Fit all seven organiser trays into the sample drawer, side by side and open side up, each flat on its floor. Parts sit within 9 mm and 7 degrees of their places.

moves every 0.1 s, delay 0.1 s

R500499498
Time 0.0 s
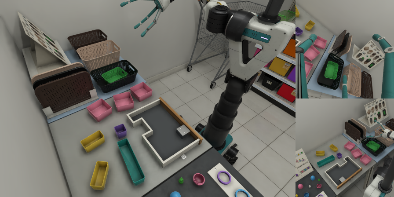C545 R482591478418548469452473583175t500404700i583548700m417548700e589578573

R497504495500500499500t500506500i495497500m505497500
R491512490500499498500t500512500i490494500m510494500
R483524484501498495500t500512500i490494500m510494500
R475535478501498493500t500511500i491495500m509495500
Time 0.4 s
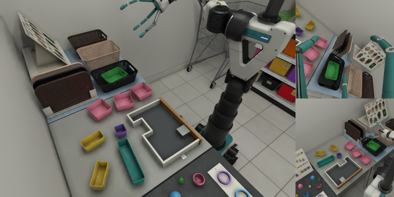C545 R480594476419549468451473583161t500413700i575543700m425543700e587578572

R469542473501497492500t500511500i490495500m510495500
R467546471501497492500t500511500i490495500m510495500
R466547471501497491500t500511500i491495500m509495500
R467547471501497491500t500511500i491494500m509494500e443504484
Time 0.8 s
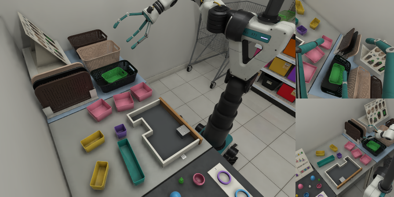C545 R470610467425557466446478581134t500427700i563537700m437537700e569575570

R467547472501497491500t500511500i491494500m509494500e445506481
R466547473501497492500t500511500i490494500m510494500e448508479
R465547475502497492500t500511500i490494500m510494500e450509477
R465548475501497491500t500511500i490494500m510494500e453511476
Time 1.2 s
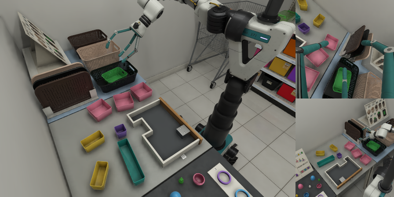C545 R458627458434565464440483578106t500441700i552530700m448530700e549576564

R465548477501497491500t500511500i490494500m510494500e457513476
R464548478501497492500t500512500i490494500m510494500
R464548480501497492500t500512500i490494500m510494500
R463548481501497492500t500512500i489494500m511494500
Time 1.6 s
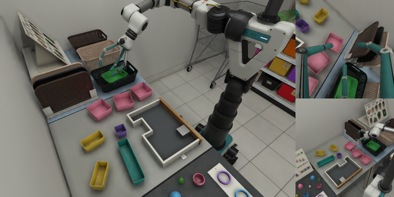C545 R445646449443573462436489576077t500456700i539522700m461522700e533581555

R463548483501497492500t500512500i489494500m511494500
R463548484501497493500t500513500i489494500m511494500
R463547485501497493500t500513500i489494500m511494500
R463547487501497493500t500512500i489494500m511494500
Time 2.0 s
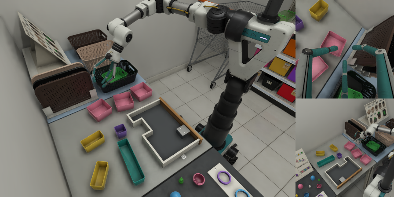C545 R432664443452579461432495573046t500473700i526515700m474515700e519587543

R467540489500498494500t500506500i495497500m505497500
R475532492500498495500t500503500i495497500m505497500
R485519495t500504499i495497499m505497499
Rt500508498i490494497m510494497
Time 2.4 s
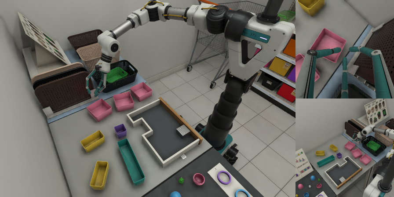C545 R421679439461583461429500571027t500481700i518510700m482510700e510595532

Rt500500499i499499500m501499500
Rt500497501i502501501m498501501
R502498500
hold
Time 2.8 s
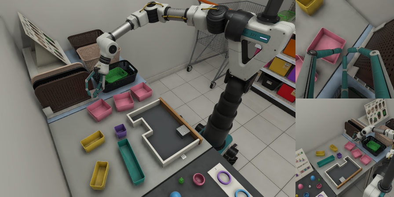C545 R420680439461583460429500571021t500483699i515508699m485508699e509596530

hold
hold
R503497499
R503496499
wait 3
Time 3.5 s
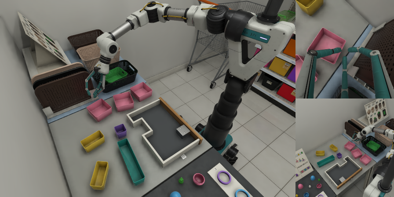C545 R420680439460583460429500571023t500482700i515509700m485509700e509596530

R503506500t500502500i498499500m502499500
R504515501t500505498i494497498m506497498
R505525501t500501500i499500500m501500500
R504529501t500501500
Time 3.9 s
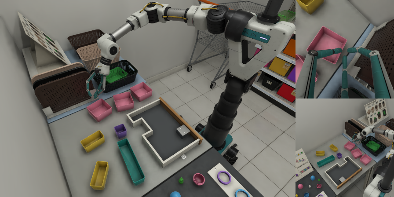C545 R420683439461583460429500571016t500485699i512507699m488507699e509597530

R504529501t500499501i502501501m498501501
R503525501500501500500
R502521499
R502518499
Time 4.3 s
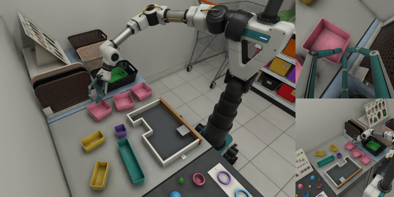C545 R421693440461583461429500571019t500484700i514508700m486508700e508600528

R502511500
R502504500
hold
hold
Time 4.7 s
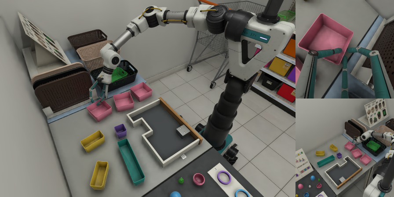C545 R421697440460583461430500571019t500484700i514508700m486508700e508602527

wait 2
Rt500505500i496497500m504497500
hold
Rt500505500i495497500m505497500
Rt500506500i495498500m505498500
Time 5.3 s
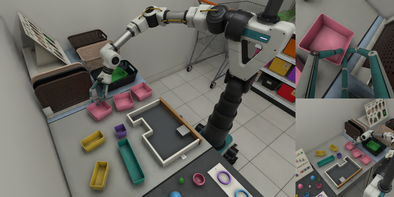C545 R421697440460583461430500571010t500489700i510505700m490505700e508602527

Ri495498500m505498500
Rt500501500i495497500m505497500
Ri495496499m500499499
Rt500510497i492494496m508494496
Rt500524490i478486487m523486487
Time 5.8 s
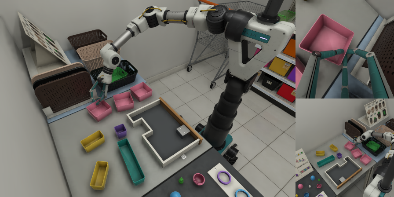C545 R421697440460583461430500571003t500490700i506504700m494504700e508602527

Rt500534483i465479477m537478477
R502493499t500535482i463476475m539476475
R503483499499500500500t500533483
R506469497t500532484i463476475m539476475
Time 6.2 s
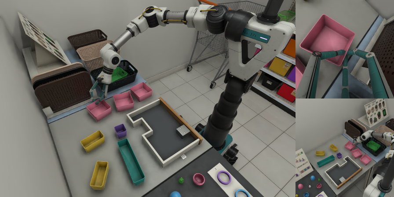C545 R421697440460583461430500571000t500495698i503505699m496504698e508602527

R511457495498500499500
R522454488498501499500
R537460480498502499500
R550472472499503500500
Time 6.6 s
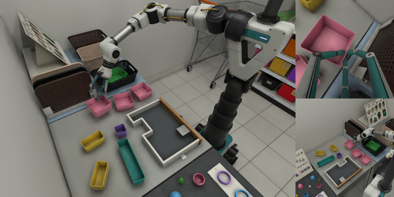C545 R424685438461582459430502571000t500495698i503505699m496504698e510597531

R558484468500504500500
R562493465500504500500
R564497464500504499500e495499494
R564498464500504499500
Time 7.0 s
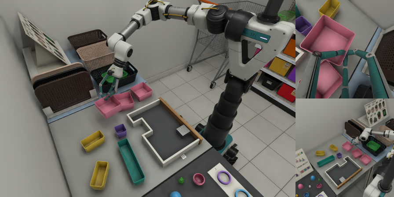C545 R442678428459582460433502574000t500495698i503505699m496504698e511594533

R563498464500504500500
R563499465500504500500
R563500465500504500500
R563499465500504499500
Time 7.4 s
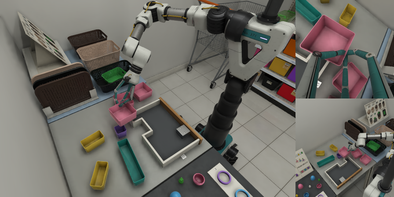C545 R464678415457582462437502577000t500495698i503505699m496504698e508596528

R563499464500504499500
R563500464500504500500e481516455
R563502465500504500500e483521448
R561505466e486523445
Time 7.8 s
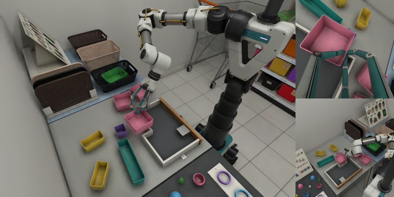C545 R486678403456582464441503580000t500495698i503505699m496504698e501602514

R556510469501503500500i463475475e490528445
R547512474500503500500e494524451
R535512481t500526487
R521508490t500519491i484477486m534491481
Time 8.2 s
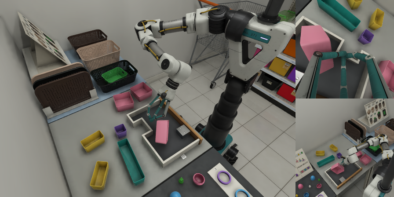C545 R506681392454582466444503583012t500508693i483504691m500489694e497611494

Rt500512495i495483494m521500491
Rt500509497i499485498m516502495
Rt500496504i513493507m502511505
Rt500482509i529502514m486520511
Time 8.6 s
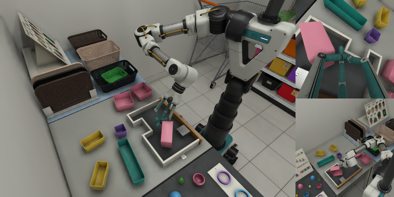C545 R511684389454582466445503583030t500515690i473499686m512481688e497614488

Rt500483508
hold
hold
Ri518499506
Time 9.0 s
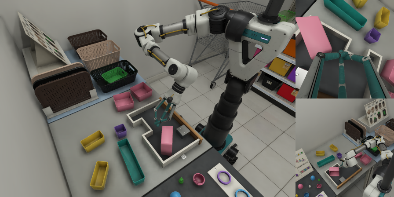C545 R511684389454582466445503583010t500506696i484502694m499488696e497614488

hold
Rm499513503
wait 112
R500493496496502497500i517500506m498512503
R498487492492503494500t500489503i519501506m496513503
R492479483487505489500t500483503i525504506m490516503
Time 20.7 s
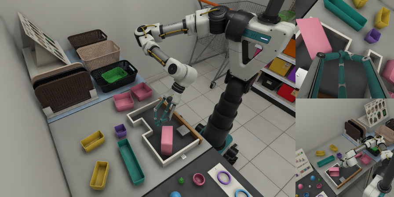C545 R511683388455582465446506584010t500506696i484503694m499488696e497614488

R487474477483506485500t500478503i529507506m486519503
R485469475480507482500t500478503i530507506m487519503
R487467479478508481500m495512501
R492467486478508480500i505501500m498504500
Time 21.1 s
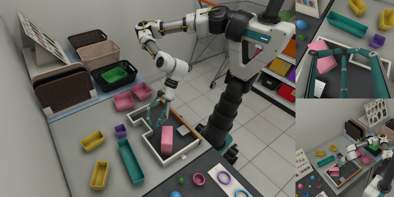C545 R507674380467581451456532584020t500483699i513509699m485506699e497611496

R498468491478508480500
R507469498479508479500
R516470504480508479500
R526472510481508479500
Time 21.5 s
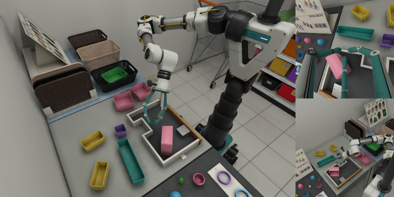C545 R508662376480573434476562575023t500482699i515509699m484509699e500608508

R532474512482507480500
R530480510485506483500
R523485506489504487500
R513491502
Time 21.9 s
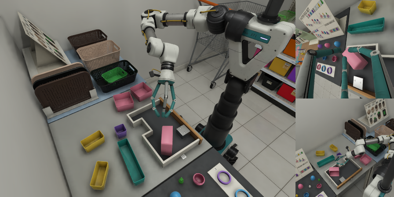C545 R518653379490561422499579562023t500482699i515509699m484509699e505604521

hold
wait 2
R502499500500500500500
hold
R504500499499500498500
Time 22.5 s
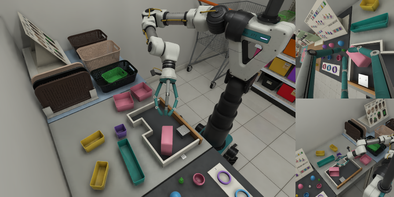C545 R520652379491559420503581559023t500482699i515509699m484509699e506603524

R510502496497500494500
R519504491494501487500
R529505487492502478500
R537504484489504470500
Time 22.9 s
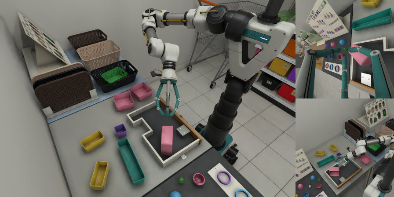C545 R522652378495557418509582557023t500482699i515509699m484509699e506604524

R542502483486505463500
R543499483484507457500
R538497485483510452500
R532494487483512448500
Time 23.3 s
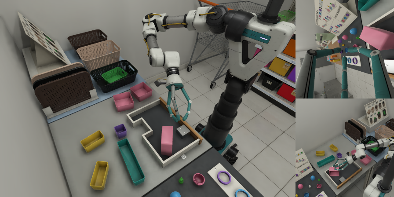C545 R537653372511542410546578543023t500482699i515509699m484509699e507612522

R523493491483514446500
R512494495484516447500e515528504
R503497499485517449500e517528505
R495500503485517453500
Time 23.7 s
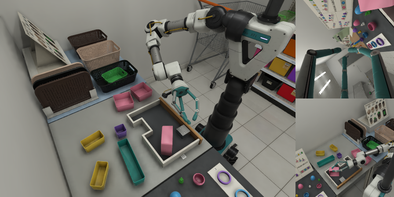C545 R544649368515515402591537519023t500482699i515509699m484509699e512623523

R489503508486517458500
R486506511488516465500
R487507511491513472500
R489506509493510480500e512511507
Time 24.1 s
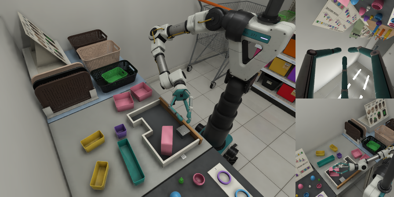C545 R540649370497495400599486497023t500482699i515509699m484509699e518631525

R493504506496507488500
R497502503
hold
hold
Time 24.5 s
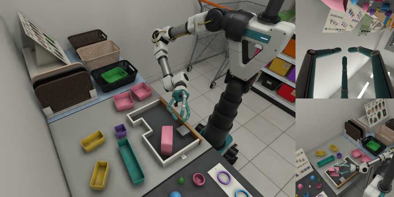C545 R535651373486491401594467489023t500482699i515509699m484509699e522635527

R502499500500500500500
R502499500
R502499500500500499500
R502501499498501496500
R503504499497503492500
R505507499494506486500
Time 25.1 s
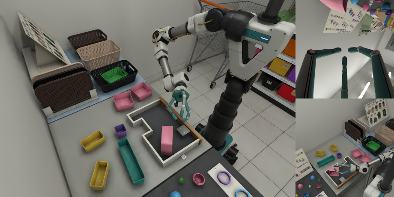C545 R535651373485490402593465489023t500482699i515509699m484509699e522636527

R507509500493508481500
R508512500491509478500
R508513501491510477500
R508515500490511476500
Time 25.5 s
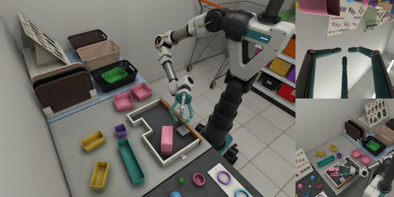C545 R536654373475487404583446486023t500482699i515509699m484509699e528644525

R508515499490512476500
R507516498489513477500
R506516498490513477500
R506517497490514478500
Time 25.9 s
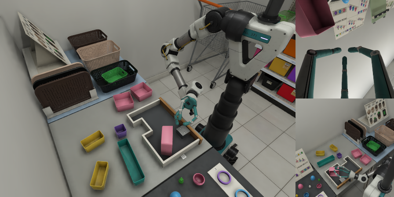C545 R537660373458485411561423484023t500482699i515509699m484509699e539657521

R505517496490515478500
R505518495489516478500
R504519495489516479500e542528475
R504519495490517480500e543526473
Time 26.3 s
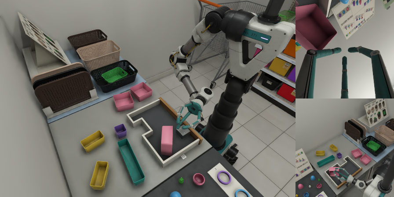C545 R537666373439489421535407486023t500482699i515509699m484509699e554669514

R503518495490517481500
R503518495491517481500
R503516495492516483500
R503513496493514486500
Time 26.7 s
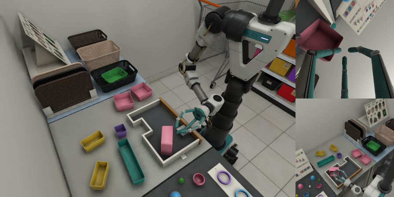C545 R537674372423497437509401494023t500482699i515509699m484509699e569678504

R502509497495510490500
R502505499
R501501500
hold
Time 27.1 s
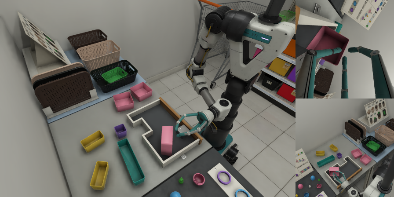C545 R537678372415504448495400501023t500482699i515509699m484509699e580681496

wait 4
R500499500
hold
hold
hold
R495497499500501500500t500502500i498499500m502499500
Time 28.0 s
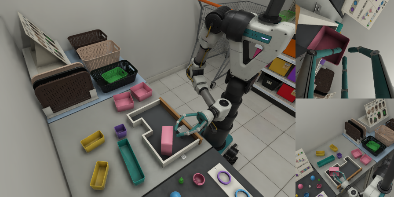C545 R536678372415504448494400501023t500482699i515509699m484509699e580681497

R488495498500502499500t500504499i494496498m506497498
R483494497t500501500i499499500m501500500
R483496496t500504499i495497498m505497498
R484498496t500509497i489494496m511494496
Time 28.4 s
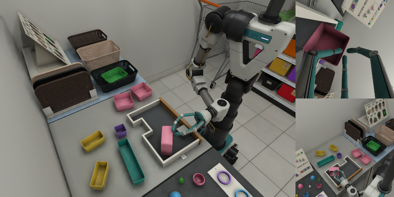C545 R532677371414505449493400501017t500484699i512507699m487507698e579682495

R486499495t500501500i499499500m501499500
R491500496t500496502i505503503m495503503
Rt500493503i509505504m491505504
Rt500497501i505503501m496503501
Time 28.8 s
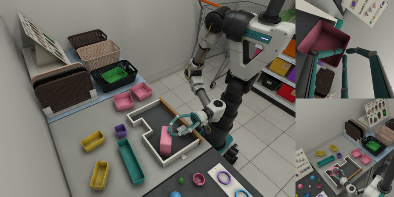C545 R527677370414505449493400501015t500485699i511506699m488507699e576681494

Rm499501500
Rt500501500
Rt500503500i497498500m502498500
Rt500505500i496498500m504497500
Rt500506500i496498500
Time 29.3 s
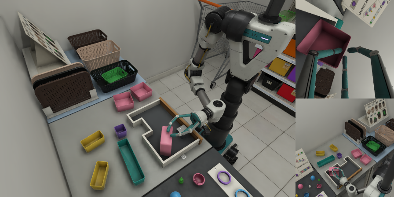C545 R527677370414505449493400501017t500485700i513507699m487507699e576681494

Rt500505500i496498500m504498500
Rt500506500i496498500m504498500
Rt500506500i496498500m504498500
Rt500501499i496497500m504498500
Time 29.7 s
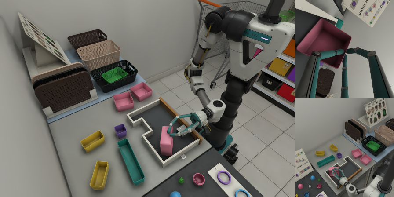C545 R527677370414505449493400501006t500491700i508506700m492505700e576681494

Ri496496500m500499500
Ri495496500
Rt500508498i493495497m507495497
Rt500520492i478486488m524486488
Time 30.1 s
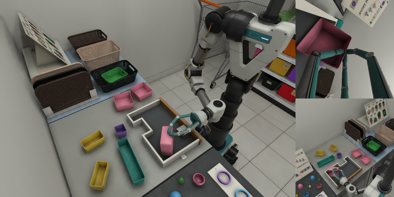C545 R527677370414505449493400501004t500491699i505504701m493504700e576681494

Rt500531485i465478477m537479478
R501497500t500534483i462476474m540477475
R501488500499501498500m539477475
R501478501497503495500t500531485e505502493
